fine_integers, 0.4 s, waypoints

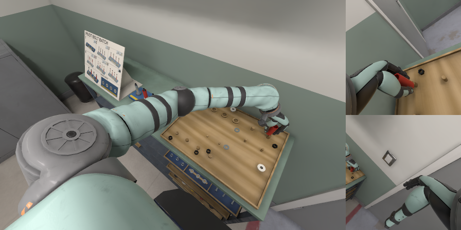R 406 -353 507, 0 0 -100, 100 0 0, 81, tips 13 -10 103, 18 89 104, 3 90 105. L 589 -36 61, 0 0 -100, -50 87 0, 17, tips 13 -23 105, 21 -52 106, 6 -52 105. Base. Head 40 47. Camera 100 49 582, 45 44 -77, 64 -76 -6
40578,-35327,50654,-22189,-22175,-2,8060,1259,-1035,10330,1784,8899,10428,338,8963,10528,58859,-3618,6145,-8118,30333,14,1652,1350,-2299,10493,2080,-5189,10649,564,-5233,10533,0,0,0,7015,8192

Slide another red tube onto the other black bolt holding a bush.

40546,-35199,50698,-22195,-22176,2,8060,1258,-1031,10331,1785,8896,10429,337,8961,10529,53946,10350,11958,-8014,30429,-2,96,1428,-2875,10382,1991,-4784,10541,545,-4976,10451,5,-20,0,7011,8189
